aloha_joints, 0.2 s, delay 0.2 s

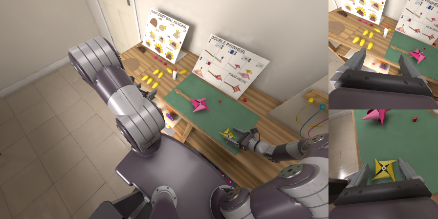R joints 20 44 45 82 -101 -53 -169, 435 -137 43, 21 76 -62, 96 -26 1, 80. L joints 78 -11 59 125 -75 -58 -169, 288 390 223, 86 12 -50, 16 -99 4, 94. Torso joints 739. Base. Camera -7 40 796, 38 29 -88, 61 -79 0
[1.370, -0.199, 1.033, 2.180, -1.303, -1.012, -2.951, 1.00, 0.345, 0.773, 0.784, 1.426, -1.766, -0.926, -2.952, 0.85, 0.739, 0.000, 0.000, 0.000]

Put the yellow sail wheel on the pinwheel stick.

[1.371, -0.199, 1.033, 2.180, -1.304, -1.012, -2.951, 1.00, 0.335, 0.826, 0.789, 1.382, -1.746, -0.921, -2.968, 0.76, 0.739, 0.000, 0.000, 0.001]
